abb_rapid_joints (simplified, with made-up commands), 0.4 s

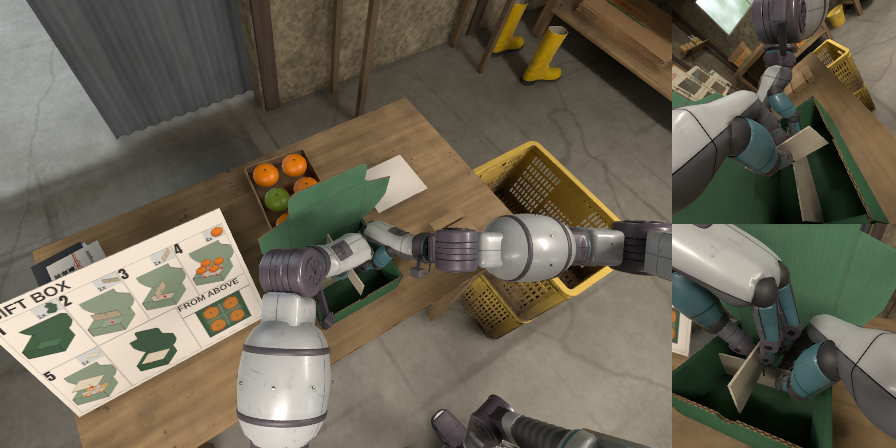R joints 30 34 -49 119 4 -59 80, 577 4 47, 16 48 -86, 98 -14 11, 0, tips 21 48 153, 30 66 154, 5 65 154. L joints 41 35 -37 109 74 -71 -54, 574 45 99, 16 -15 -97, 7 99 -14, 0, tips 22 -50 152, 29 -66 154, 6 -70 153. Torso joints 536. Base. Camera 353 322 910, 34 -35 -87, -66 -75 5
T_ROB_R: MoveAbsJ [30.3,34.5,-49.3,119.3,4.2,-58.7,79.6], v10, fine, tool0;
T_ROB_R: g_MoveTo 0.0;
T_ROB_R: Set_thumb [21.3,47.6,152.8];
T_ROB_R: Set_index [29.7,65.9,153.6];
T_ROB_R: Set_middle [5.4,64.7,154.0];
T_ROB_L: MoveAbsJ [40.6,35.0,-37.1,109.4,74.3,-70.7,-54.2], v10, fine, tool0;
T_ROB_L: g_MoveTo 0.0;
T_ROB_L: Set_thumb [21.8,-49.5,152.3];
T_ROB_L: Set_index [29.3,-66.4,154.2];
T_ROB_L: Set_middle [6.4,-70.2,152.6];
Set_torso [536.4];
Set_base [0.0,0.0,0.0];

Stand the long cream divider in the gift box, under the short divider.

T_ROB_R: MoveAbsJ [30.4,34.4,-49.3,119.1,4.2,-58.7,79.5], v10, fine, tool0;
T_ROB_R: Set_thumb [22.3,66.3,146.0];
T_ROB_R: Set_index [29.2,54.5,148.7];
T_ROB_R: Set_middle [5.9,58.3,150.7];
T_ROB_L: MoveAbsJ [39.7,34.8,-37.5,108.0,73.9,-69.5,-55.8], v50, fine, tool0;
T_ROB_L: g_MoveTo 0.6;
T_ROB_L: Set_thumb [27.5,-66.6,146.2];
T_ROB_L: Set_index [28.9,-52.4,148.5];
T_ROB_L: Set_middle [5.8,-67.0,151.6];
